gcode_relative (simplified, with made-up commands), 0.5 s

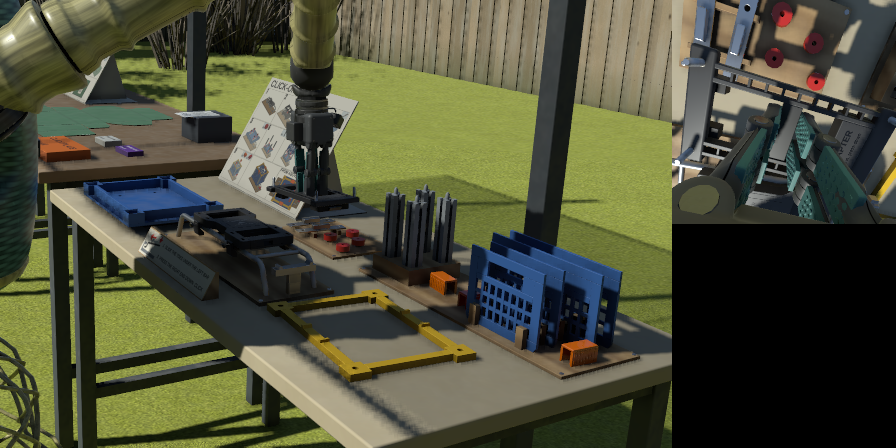R 729 10 135, 2 -6 -100, 4 -100 6, 17. Base. Camera -112 -1554 562, 48 83 -27, 87 -49 5

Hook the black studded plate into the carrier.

G91 G1 X-112.1 Y-23.8 Z24.3 A-1.9 B-0.3 C0.6 S0.1
